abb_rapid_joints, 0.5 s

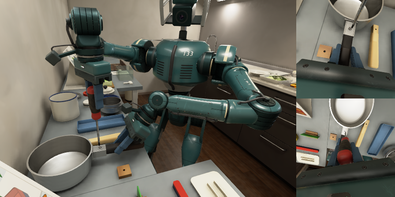R joints 102 13 -80 59 94 -107 -116, 554 -79 1079, -1 0 -100, -27 -96 0, 29. L joints 76 26 -86 103 -129 57 42, 517 -38 908, 49 -46 -74, -68 -73 1, 27. Torso joints 357. Base. Camera 859 244 1280, -82 -41 -40, -47 88 3
T_ROB_R: MoveAbsJ [102.1,12.9,-80.3,59.2,94.4,-106.9,-116.1], vmax, fine, tool0;
T_ROB_R: g_MoveTo 29.1;
T_ROB_L: MoveAbsJ [75.5,25.7,-85.6,103.3,-129.4,57.1,42.0], vmax, fine, tool0;
T_ROB_L: g_MoveTo 27.2;
Set_torso [356.5];
Set_base [0.0,0.0,0.0];

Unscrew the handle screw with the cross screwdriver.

T_ROB_R: MoveAbsJ [103.4,12.1,-81.4,57.2,95.5,-106.6,-75.2], vmax, fine, tool0;
T_ROB_R: g_MoveTo 1.2;
T_ROB_L: MoveAbsJ [75.5,25.8,-85.6,103.5,-129.7,57.0,42.1], vmax, fine, tool0;
T_ROB_L: g_MoveTo 0.0;
